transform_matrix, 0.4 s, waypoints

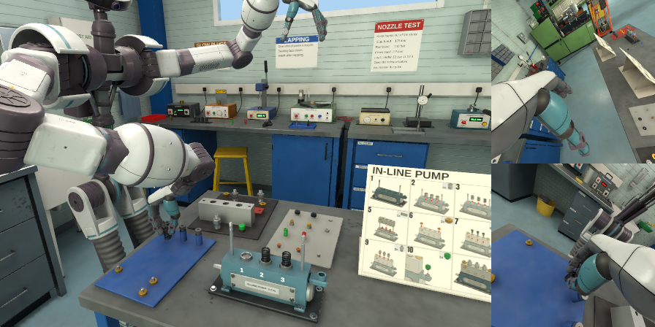R 342 -172 70, 1 0 -100, -100 4 -1, 11, tips 21 43 153, 34 73 155, 9 75 154. L 635 370 639, -1 0 -100, -96 -27 1, 119, tips 21 14 152, 30 -130 154, 6 -130 154. Base. Camera 873 -817 540, -36 88 -32, 93 37 -3
right matrix: -0.038 -0.999 0.006 0.342 -0.999 0.038 -0.002 -0.172 0.002 -0.006 -1.000 0.070; gripper: 0.011; thumb: 0.021 0.043 0.153; index: 0.034 0.073 0.155; middle: 0.009 0.075 0.154
left matrix: 0.273 -0.962 -0.007 0.635 -0.962 -0.273 0.000 0.370 -0.002 0.006 -1.000 0.639; gripper: 0.119; thumb: 0.021 0.014 0.152; index: 0.030 -0.130 0.154; middle: 0.006 -0.130 0.154
base: 0.000 0.000 0.000

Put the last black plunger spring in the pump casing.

right matrix: -0.512 -0.859 0.005 0.438 -0.859 0.512 0.001 -0.168 -0.003 -0.003 -1.000 0.169; gripper: 0.000; thumb: 0.022 0.052 0.150; index: 0.033 0.067 0.153; middle: 0.009 0.071 0.153
left matrix: 0.273 -0.962 -0.008 0.635 -0.962 -0.273 0.001 0.370 -0.003 0.007 -1.000 0.638
